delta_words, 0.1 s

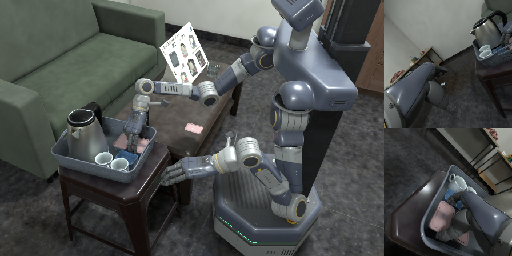R -194 925 1002, 0 100 0, -33 0 -94, 85, tips 15 -3 124, 23 97 125, 6 96 125, -10 40 65, -22 39 57. L -6 777 667, -40 91 0, 91 40 1, 96, tips 15 12 123, 21 -106 124, 4 -106 125, -13 -107 122, -28 -104 102. Base. Camera 1477, 2 64 77, 100 -3 0

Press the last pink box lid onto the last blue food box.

R right 0 close 2t500501500i500499500m500500500r500500500l500500502 L right 0 B500500500
